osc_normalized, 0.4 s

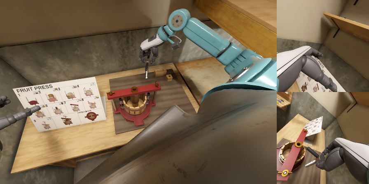R 410 -380 363, -1 0 -100, 76 65 -1, 10, tips 15 29 124, 15 64 125, 6 45 62. L 433 120 454, 55 -77 -32, -81 -59 1, 96, tips 15 12 123, 21 -106 124, 4 -106 125. Base. Head -39 55. Camera 75 -46 766, 44 -36 -82, -63 -77 0

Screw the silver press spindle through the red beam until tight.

[-0.133, 0.503, 0.195, -0.005, 0.001, 0.458, 1.00, 0.000, 0.000, 0.000, 0.000, 0.000, 0.000, 0.000, 0.000, 0.000, 0.000, 0.000, 0.000, 0.000, 0.000, 0.000, -1.00, 0.000, 0.000, 0.000, 0.000, 0.000, 0.000, 0.000, 0.000, 0.000, 0.000, 0.000, 0.000, 0.000, 0.000]
